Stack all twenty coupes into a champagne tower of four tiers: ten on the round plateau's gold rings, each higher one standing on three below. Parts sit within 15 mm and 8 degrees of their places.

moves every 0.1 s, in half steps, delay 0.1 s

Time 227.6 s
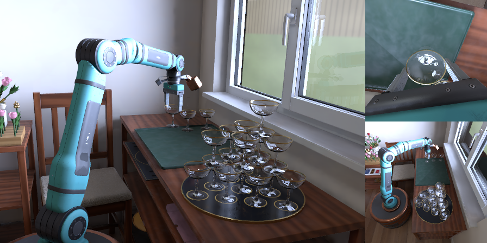C515 R492602677500600501434500575089

R535450377498506499500
R535452377
R535450377500506500500
R535450377500506500500
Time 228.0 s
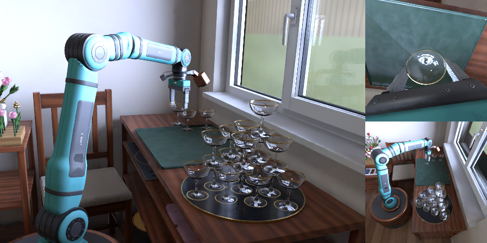C515 R498595658500600500436500577089

R536450375501508498500
R536452375499508498500
R536452375498508499500
R537452377498506499500
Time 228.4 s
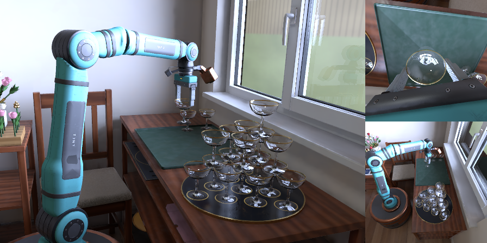C515 R505587635500600501440499580089

R537454377498506499500
R536452375498506499500
R536452375500508500500
R536452375500508500500
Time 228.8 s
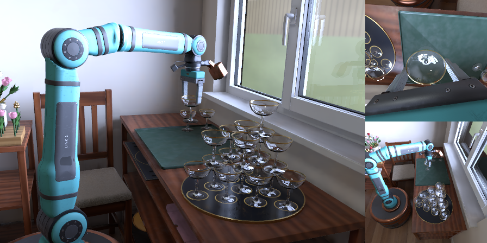C515 R513578611500600500444500583089

R538454376
R538454376499506498500
R538454376498506499500
R538454376498508499500
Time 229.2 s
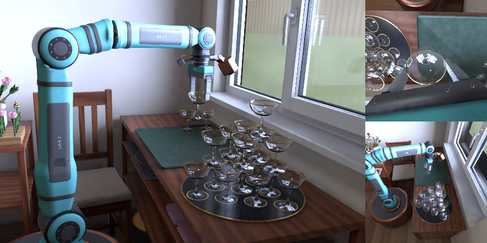C515 R519571591500600501447499585089

R536454373498508499500
R538456374
R536456373498506499500
R538460374498506499500
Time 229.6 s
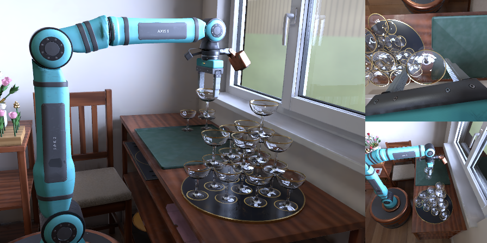C515 R525564569500600501451499587089

R539462372498506499500
R539464372498506499500
R539468370
R538474374498504499500
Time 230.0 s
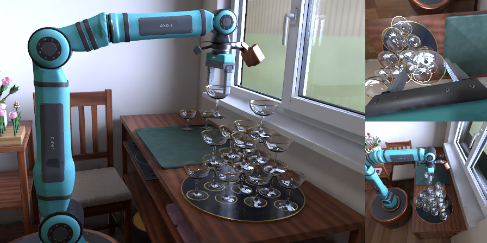C515 R533557544500600500454500589089

R535488383498504499500
R531500399
R520514429500502500500
R512520460
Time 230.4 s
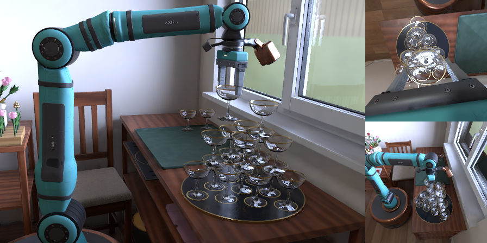C515 R539555524500600500456500590089

R504516485
hold
hold
hold
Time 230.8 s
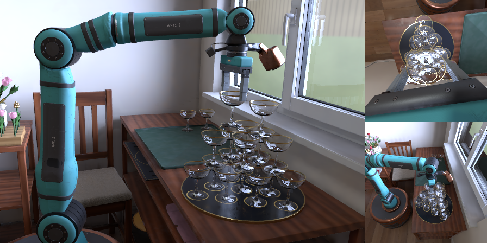C515 R541558521500600500456500590089

R498508499
R498520499
R498526499
R498524499
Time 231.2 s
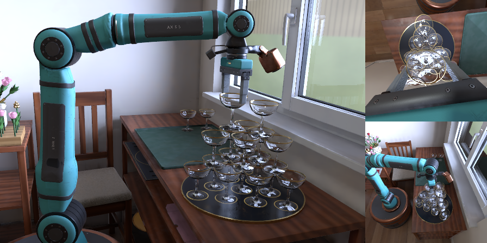C515 R541561521500600500456500590089

R498518499
R498510499
R498504499
R498500499499500498513
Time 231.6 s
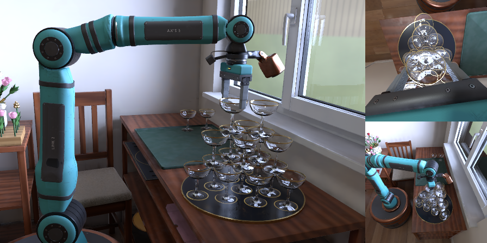C515 R541564521500600500456500590089

hold
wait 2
R496496499
R496486501
R496472501
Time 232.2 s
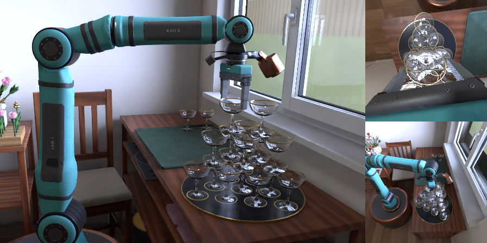C515 R541564520501600500456501590102

R498450499
R499432502
R496428513
R493440531
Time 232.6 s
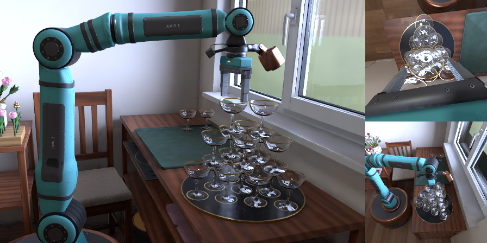C515 R541555521501600500456501590102

R487464561500496500500
R483486589502494501508
R481506611502492501500
R478518623500490500500
